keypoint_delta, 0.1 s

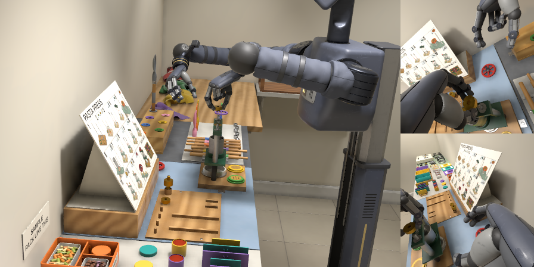R -23 464 1852, 49 73 -47, -69 0 -72, 62, tips 14 8 124, 24 85 125, 6 85 125, -10 40 66, -22 39 60. L 91 469 1755, 0 100 -1, 98 0 20, 22, tips 16 -29 124, 24 -65 125, 6 -65 125, -10 -42 56, -22 -42 51. Base. Camera 1521, 2 31 95, 100 -6 0

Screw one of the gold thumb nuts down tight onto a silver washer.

R500500499t500500500i500500500m500500500r500500500l500500500 L504506504487500497516500503t502481493i498511497m500510496r500500501l501501501 B500500500
